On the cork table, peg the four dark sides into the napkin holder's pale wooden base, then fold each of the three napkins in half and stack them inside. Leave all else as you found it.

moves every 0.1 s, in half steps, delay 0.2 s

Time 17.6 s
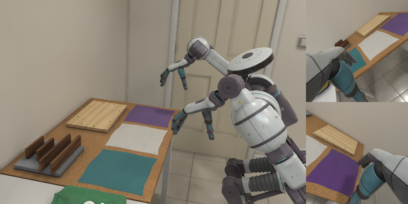C522 R540629645500600501406500533119t521486652i530630654m506630655e595592745 L550632500500600500595500467119t521514652i530370654m506370654e643654446

hold
R500498500 L500498500
R500492500e494506499 L500492500e492500499
R502482500e490508497 L502482500e488496499
R502474498e490502497 L502476500e488488499
R502468498e494490495 L502470498500500500500e488480499
R500460498e496484496 L500462498e486474499
R502456500e497480494 L502456500e484468499
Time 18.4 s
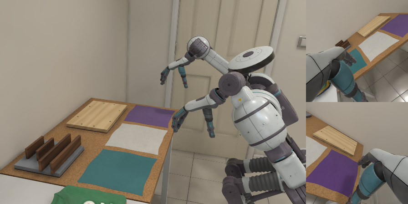C522 R540624645500600501406500533119t521486652i530630654m506630655e594592745 L550627500500600500595500467119t521514652i530370654m506370654e640652446

R500450500e501474494 L500450502e484460497
R500456500500500502500e501474494 L500454500e488464497
R500458500e503474494 L500456500e490464499
R500454500e505468494 L500454500e492460497
R500458500e505468494 L500458500e494462497
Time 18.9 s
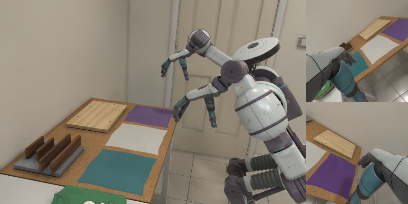C522 R540612645500600501406499533119t521486652i530630654m506630655e594585743 L551616500500600500595501467119t521514652i530370654m506370654e636643445

R500458500e503468494 L500458500e494464499
R500456500e503466494 L500456500500500502500e494462499
R500456500e505466494 L500454500e494460499
R500456500e503468494 L500456500e494460497
R500462500e503472494 L500462500e492464499
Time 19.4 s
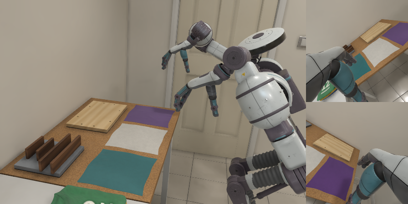C522 R540600645500600501406499533119t521486652i530630654m506630655e595576742 L551604500499600500595501467119t521514652i530370654m506370654e635632445

R500468500e502474496 L500466500e494470499
R498466500e502472496 L500466500e494466501
R500460500e502468496 L500462500e496462500
R500458500e503468494 L500456500e492460499
R500460500e501470494 L500460502e490464499
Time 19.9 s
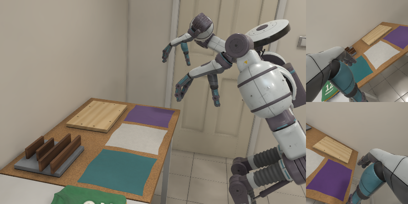C522 R540590645499600501406499533119t521486652i530630654m506630655e596569741 L551594500499600500595501467119t521514652i530370654m506370654e633623445

R498466500e500472496 L500466502e492470501
R498462500e500468496 L498462500e494466501
R500454500e503464494 L500454500e492458501
R502452500e503464494 L500452500e490456501
R502456500e502464496 L500456500e492460499
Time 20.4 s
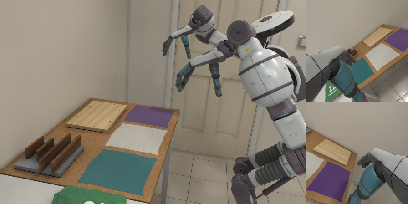C522 R540579645499600501406499533119t521486652i530630654m506630655e596560740 L550583500499600500595501467119t521514652i530370654m506370654e631614445

R500460500e502468496 L500460500e492462501
R500462500e500468496 L500462500e494466501
R498454500e503464494 L500454500e492460501
R500452500e503462494 L500452500e492458499
R500458500e502466496 L500458500e494462499
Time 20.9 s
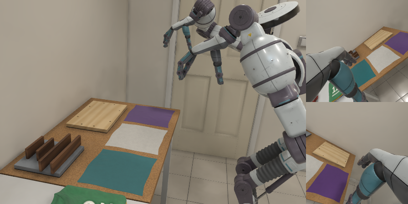C522 R540568645499600501406499533119t521486652i530630654m506630655e597551739 L551572500499600500595501467119t521514652i530370654m506370654e629603445

R500462500e502468496 L500464498e496466502
R500460500e504466496 L500460500e496464502
R500454500e505462494 L500454500e494458501
R500452500e505460494 L502452500e494456499
R502458500e505466494 L502458500e496462500
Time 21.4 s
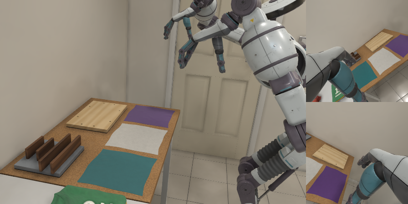C522 R540557645499600501406499533119t521486652i530630654m506630655e598542738 L550560500499600501594501467119t521514652i530370654m506370654e627593445

R502466500502500500500e505472494 L500464500e496466502
R500462500e509466495 L500460500e498462502
R498462500e510466495 L500462500e502460500
R498468500e510472495 L500468500e502466500
R500478500e508482497 L498476500e500474502
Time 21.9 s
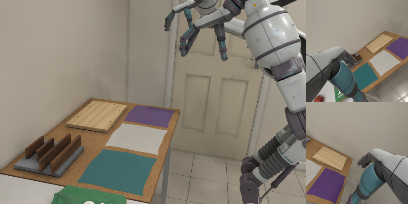C522 R540546645499600501406499533119t521486652i530630654m506630655e599533736 L551549500499600501594501467119t521514652i530370654m506370654e627583445

R498486502e504494496 L498482500500500500500e496482504
R498494502498500498500e498508496 L498492502e495492506
R496500500e496514496 L498498502e492500503
R498500500e496508498 L498500500500500500500
hold
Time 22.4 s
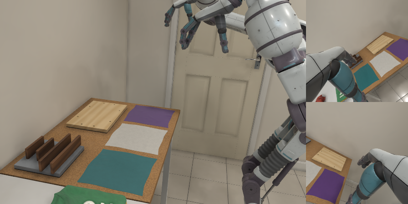C522 R540542645501600501406500533119t521486652i530630654m506630655e600532735 L550545500500600500595501467119t521514652i530370654m506370654e626579446

L502496500500500500500
hold
L502498500
B502503501
B505507502
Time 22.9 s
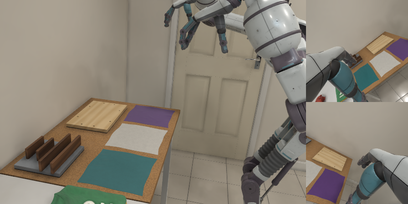C522 R540542645500600501406500533119t521486652i530630654m506630655e600533735 L550545500500600500595500467119t521514652i530370654m506370654e626580446

B508511503
B510515504
B513520505
B516524506
B518527506
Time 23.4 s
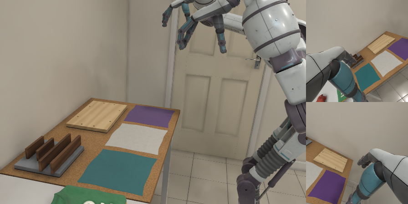C522 R534542640500600500405500532119t521486652i530630654m506630655e592533729 L546545496500600500595500468119t521514652i530370654m506370654e622580440

B520530507
B522532508
B524535509
B525537510
B526538510
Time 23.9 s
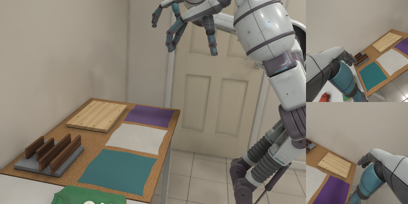C522 R519542625500600501404500530119t521486652i530630654m506630655e573533715 L535545481500600500596500471119t521514652i530370654m506370654e611580427

B526539510
B527540510
B527540510
B526539510
B525538510
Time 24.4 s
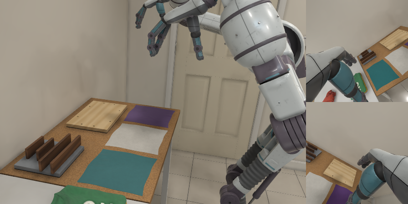C522 R498542604500600501403500526119t521486652i530630654m506630655e549533696 L519545460500600500597500474119t521514652i530370654m506370654e597580409

B524536509
B523534509
B522532508
B520529507
B518526506
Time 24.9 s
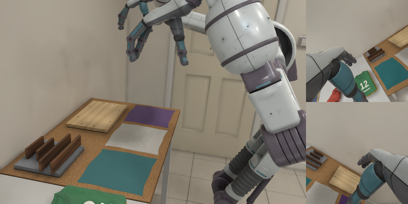C522 R480542583500600501403500523119t521486652i530630654m506630655e528533678 L506545440500600500597500478119t521514652i530370654m506370654e586580393

B515522506
B512519505
B510515504
B507510503
B504505502
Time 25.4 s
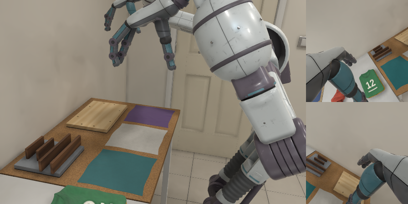C522 R468542570501600501402500521119t521486652i530630654m506630655e516533666 L497545428500600500598500480119t521514652i530370654m506370654e579580383

hold
hold
hold
hold
hold
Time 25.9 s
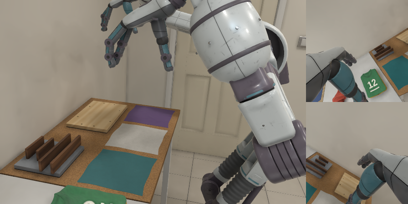C522 R467542568500600501402500520119t521486652i530630654m506630655e515533665 L496545426500600500598500480119t521514652i530370654m506370654e579580382

hold
hold
hold
hold
hold
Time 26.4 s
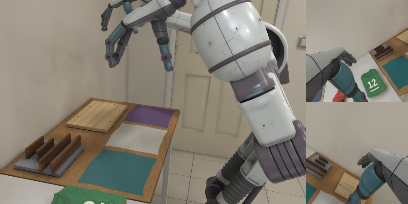C522 R467542568500600501402500520119t521486652i530630654m506630655e514533665 L496545426500600500598500480119t521514652i530370654m506370654e579580382

R505520529e532480541 Lt500499500i500501500m500501500
R511542559e567460580 Lt500496501i500504501m500505500
R517554584e588458596 Lt500493501i500507501m500508500
R520558592e584494592 Lt500491501i500509501m500510500
R520558592e575528581 Lt500489500i500510500m500510500
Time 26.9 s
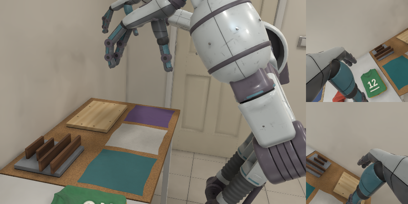C522 R468548575500600501402500520119t521486652i530630654m506630655e525527678 L496545425500600501598500480118t522511653i530373654m506373654e578580382

R516562588e570548575 Lt500489500i500510500m500511500
R515562584e572546569 Lt500489500i500510500m500511500
R514562586500502500500e576544565 Lt500490500i500510500m500511500
R516558586e581542562 Lt500489500i500511500m500511500
R518562588e585544558 Lt500489500i500510500m500511500
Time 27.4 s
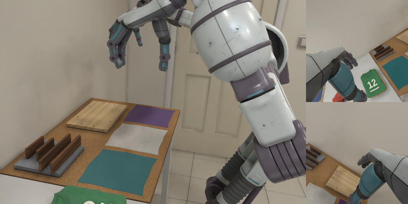C522 R472563598500600501402500520119t521486652i530630654m506630655e545537698 L496545426500600500598500480084t522494653i530390655m506390654e579580382

R518558586e586548552 Lt500489500i500511500m500511500
R516560586e588550548 Lt500490500i500511500m500511500
R514562586e589544542 Lt500491500i500511500m500511500
R514560586498502500500e595530539 Lt500491500i500511500m500511500
R516560586e597522535 Lt500491500i500506500m500505500
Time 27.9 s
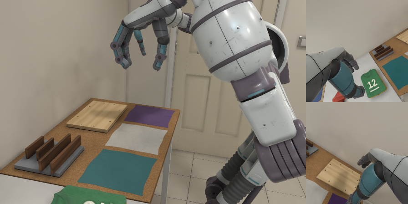C522 R477579621500600501402500521119t521486652i530630654m506630655e568549711 L496545426500600500598500480051t522478653i530407655m506407654e579580382

R518558586 Lt500491500i500506500m500505500
R518562586 Lt500498499i500504499m500502499
R516560586 Lt501489497i500512497m500507498
R516560586 Lt500499500i500501500m500502500
R516560586 Lt500497500i500501500
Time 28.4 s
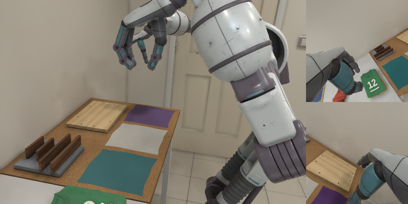C522 R481595644500600500402500521119t521486652i530630654m506630655e592554718 L497545426500600500598500480030t522468653i530418654m506417654e579580382

R516560586 Lt500489497i500506498m500503499
R516560586 Lt499501501i500498501m500499501
R516560588500502502500 Li500496501
R516560586
R515556580 Lm500499500
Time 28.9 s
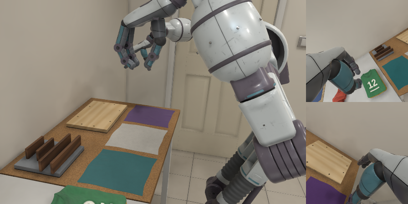C522 R485611666501600500402501521119t521486652i530630654m506630655e612555720 L496545426500600500598500480019t522460652i530423654m506420654e579580382

R514550570
R508530543
hold
hold
hold
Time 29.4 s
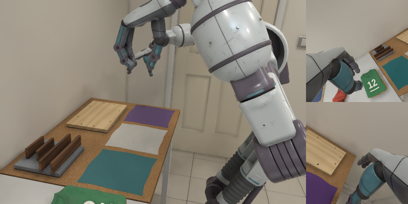C522 R489623683500600500402500522119t521486652i530630654m506630655e621554720 L496545426500600500598500480026t521465653i530419654m506418655e579580382

R500500500
hold
hold
L498502500
L494504499502500500500
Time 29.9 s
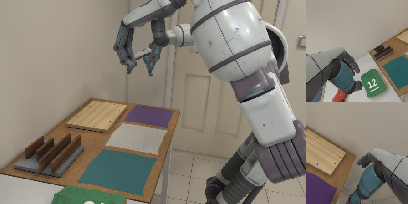C522 R489623683500600500402500522119t521486652i530630654m506630655e621554720 L496545426500600500598500480026t521465653i530419654m506418655e579580382

L488508499504498500500
L484510499504498498500e492508503
L480512498506498499500e490512505
L476516500506498499500e490514505
L472520499508498499500e491516505
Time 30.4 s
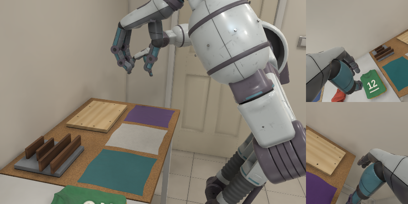C522 R489623683500600500402500522119t521486652i530630654m506630655e621554720 L494546426500600503598500481026t521465653i530419654m506418655e577581382

L468524501508498499500e489518507
L462526501510496499500e485520509
L458530502510496499500e485522509
L453534506510496499500e483524511
L449536507510496499500e481524512
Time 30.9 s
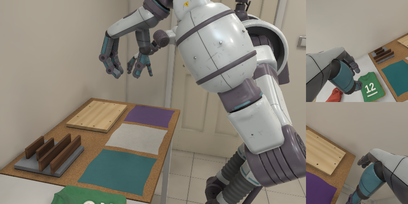C522 R489623683500600500402500522119t521486652i530630654m506630655e621554720 L485552426502599511599500484026t521465653i530419654m506418655e574585384

L447540509512496499500e479528514
L443546513512496497500e474530516
L438548517512496497500e470530517
L434550522512496499500e470528519
L431556526510496497500e466532521
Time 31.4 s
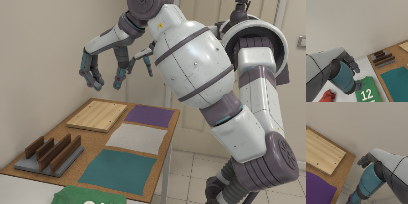C522 R489623683500600500402500522119t521486652i530630654m506630655e621554720 L471563429504598521599498487026t521465653i530419654m506418655e568591387

L431556530510496497500e464530523
L428560536510496497500e462530525
L426560542510498499500e459528526
L425562547508498499500e457528528
L425564555508498499500e455526530
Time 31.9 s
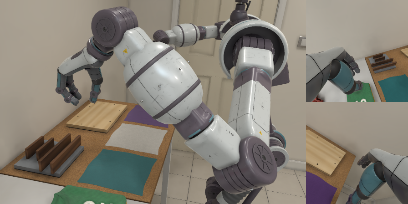C522 R489623683500600500402500522119t521486652i530630654m506630655e620554720 L453577437508595531599496489026t521465653i530419654m506418655e558598393

L424564559506498497500e453524530
L426564564504498496500
L427564570504500498500
L429562574e451514534
L433562576500500500500e453508532
